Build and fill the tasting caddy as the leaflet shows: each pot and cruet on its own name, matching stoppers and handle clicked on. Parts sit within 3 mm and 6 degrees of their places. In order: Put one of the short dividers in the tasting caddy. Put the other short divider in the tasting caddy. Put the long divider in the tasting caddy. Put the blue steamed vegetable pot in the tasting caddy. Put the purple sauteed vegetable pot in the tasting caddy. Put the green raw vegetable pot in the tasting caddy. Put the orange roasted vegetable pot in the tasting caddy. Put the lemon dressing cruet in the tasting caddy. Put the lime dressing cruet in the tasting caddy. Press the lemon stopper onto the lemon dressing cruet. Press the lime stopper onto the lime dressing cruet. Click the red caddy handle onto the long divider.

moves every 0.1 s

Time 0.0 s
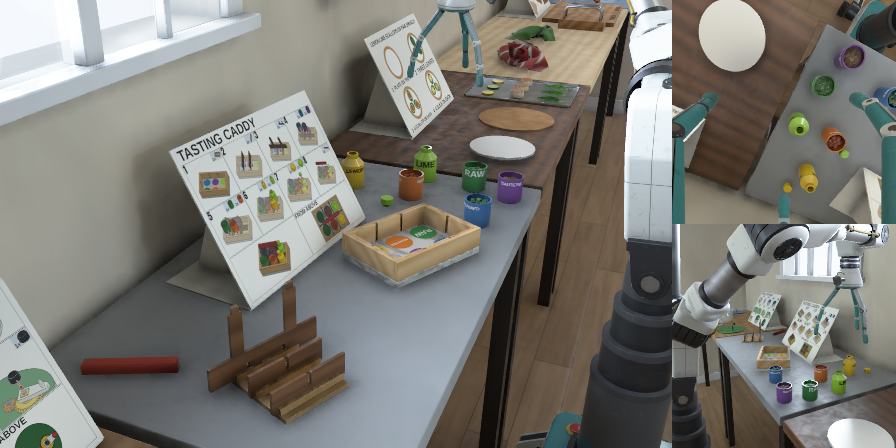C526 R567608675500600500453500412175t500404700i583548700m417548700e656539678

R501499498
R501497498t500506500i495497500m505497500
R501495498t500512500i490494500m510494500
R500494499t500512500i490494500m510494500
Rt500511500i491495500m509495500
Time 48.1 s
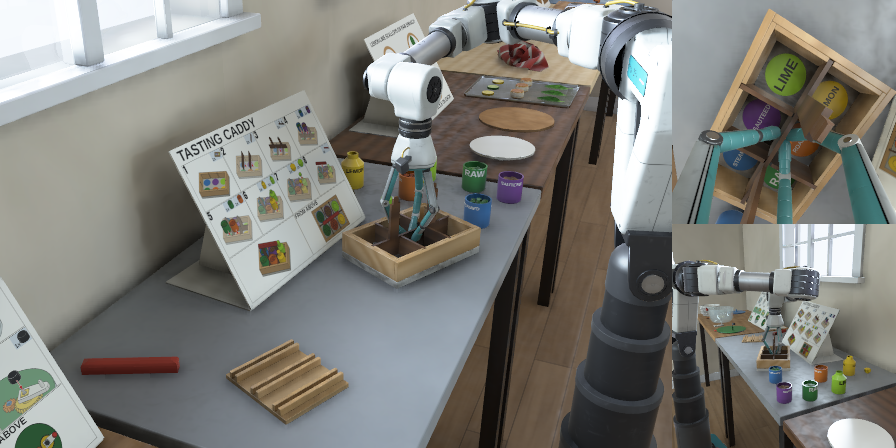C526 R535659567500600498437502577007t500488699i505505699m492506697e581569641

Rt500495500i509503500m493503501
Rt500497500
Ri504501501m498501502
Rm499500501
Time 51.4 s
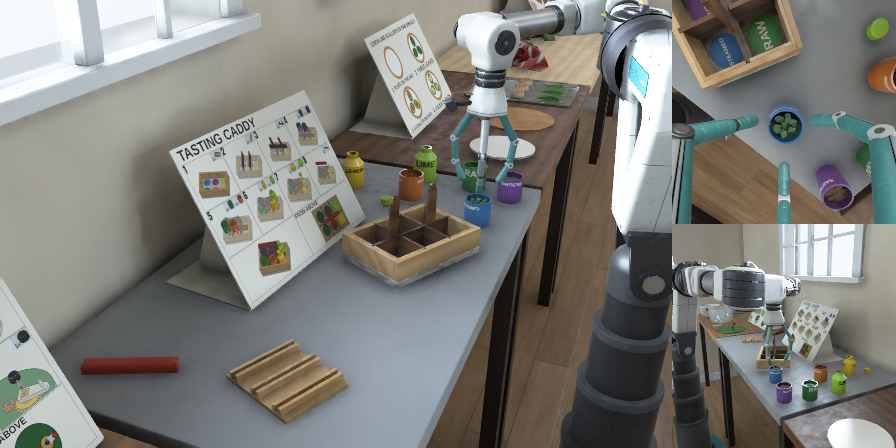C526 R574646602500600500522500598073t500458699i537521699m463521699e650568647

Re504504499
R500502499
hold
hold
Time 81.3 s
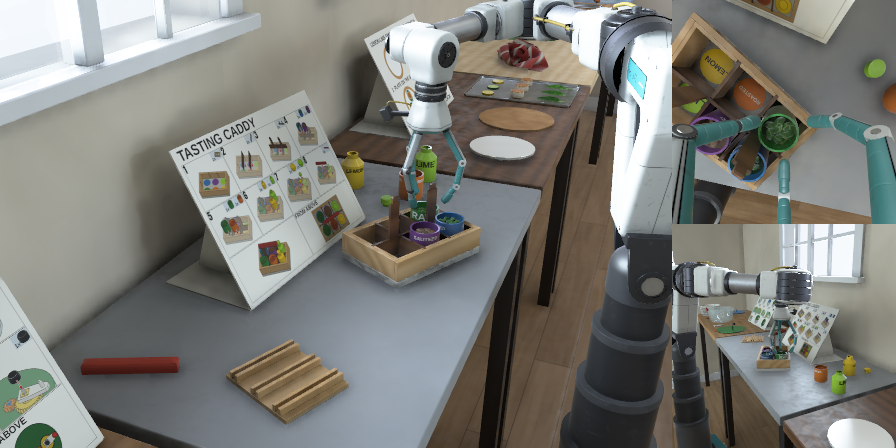C526 R543648587500600500563500578065t500461699i534520700m467519699e605569649

R501489549500505500500t500497501i503501500m497502501
R501489557500506500500t500496501i503502500m496502501
R501490560500506500500t500497500i503502500
R501495560501506500500
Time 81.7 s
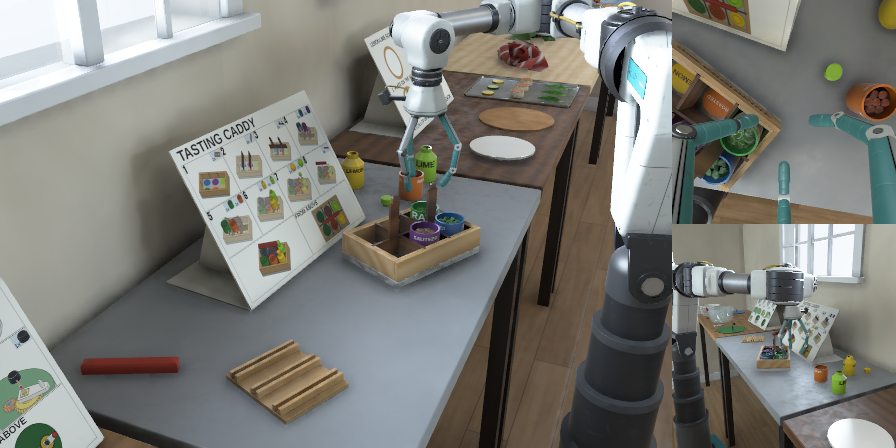C526 R543645603500600500567500574072t500457700i536521700m463521700e618568650

R500499560501506500500
R500503560501506500500
R500504560501505501500
R501503553500505501500
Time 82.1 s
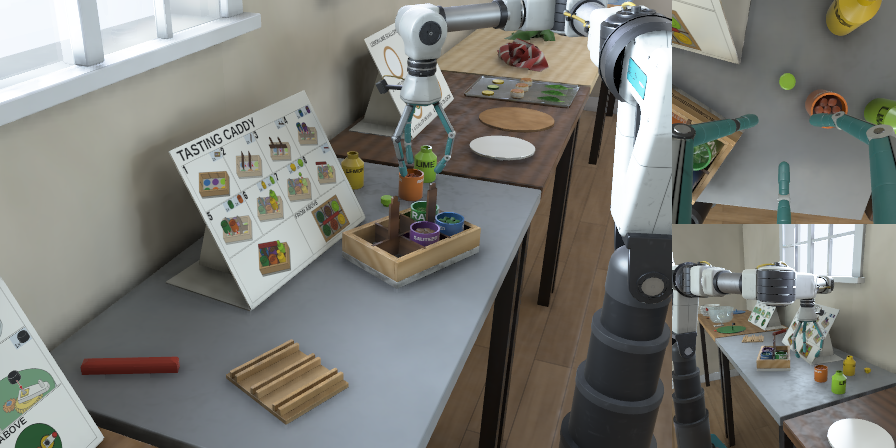C526 R543645623501600500572499570073t500457699i537521700m463521700e626567650

R501502544
R501501532501503500500
R500501523501502500500
R500501515
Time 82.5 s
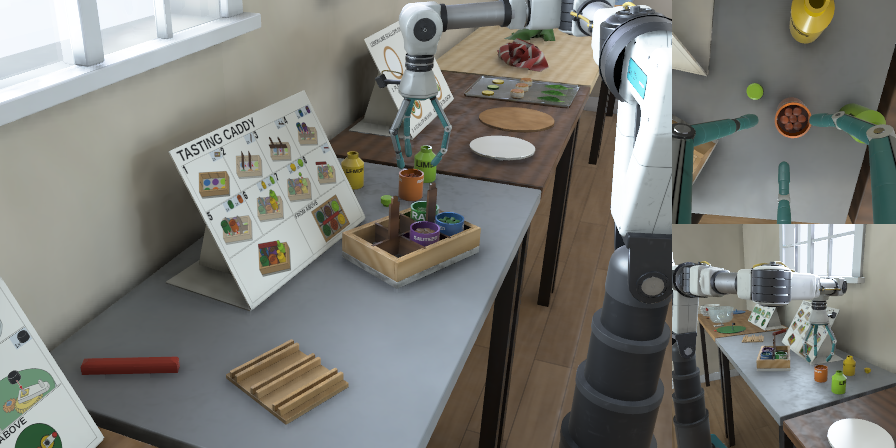C526 R543646635500600500574500567073t500457699i537521700m463521700e630567650

R500500510
hold
hold
hold
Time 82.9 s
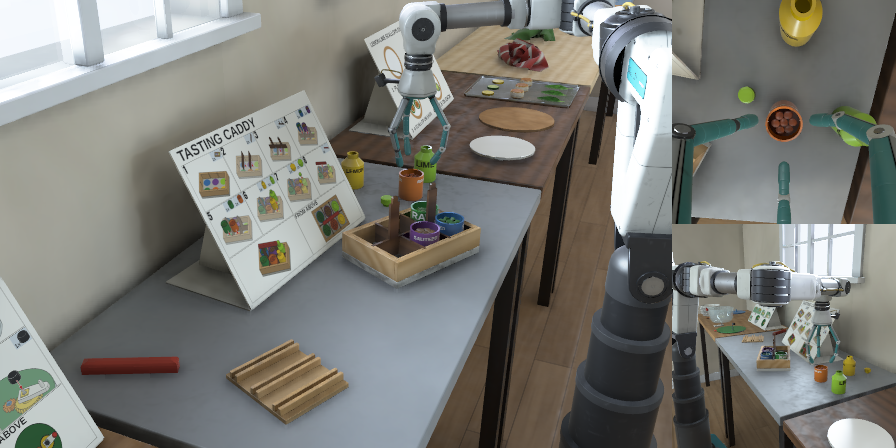C526 R543647638500600501574499567073t500457699i537521700m463521700e630567650

R501499499
R501499499500501500500
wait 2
R500503499
R499509499
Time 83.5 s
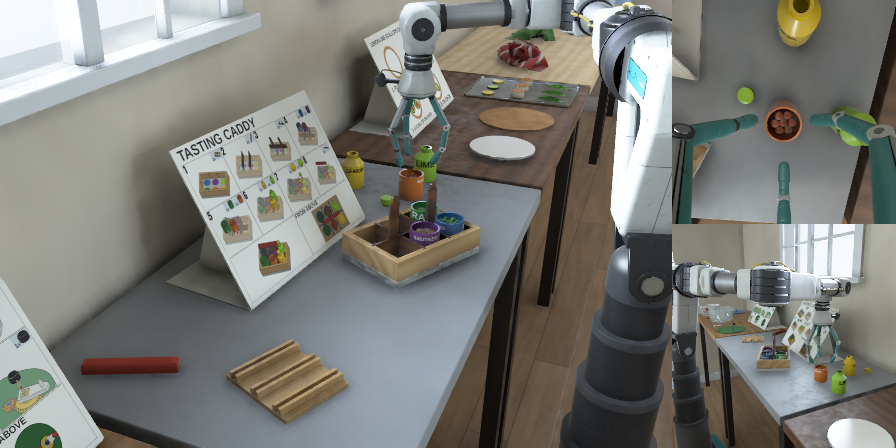C526 R543647638500600500575500566073t500457699i537521700m463521700e630567650

R499516499
R499521499
R499521499
R500520499t500503500i497498500m503498499
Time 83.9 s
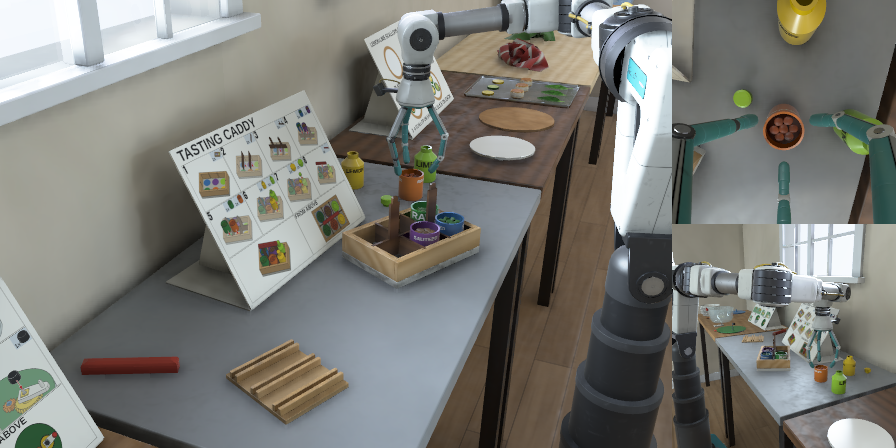C526 R542653638501600500575499566073t500457699i537521700m463521700e629568650

R500515499t500508500i493496500m508495499
R501511499500500501500t500512500i489494500m511494500
Rt500504499i495497499m505497499
Rt500513497i484490496m516491496
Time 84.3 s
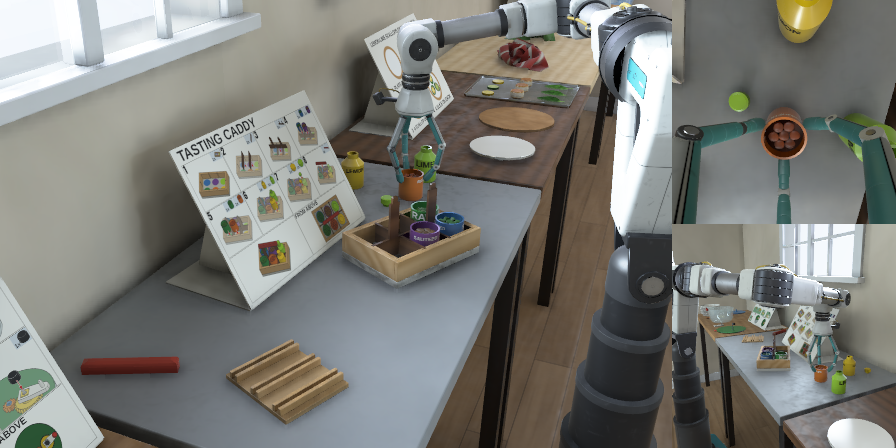C526 R542657638500600500575500566054t500467699i529517700m471516699e629568650

Rt500522494i472484491m528484491
Rt500528492i465480487m534481488
hold
Rm533481488
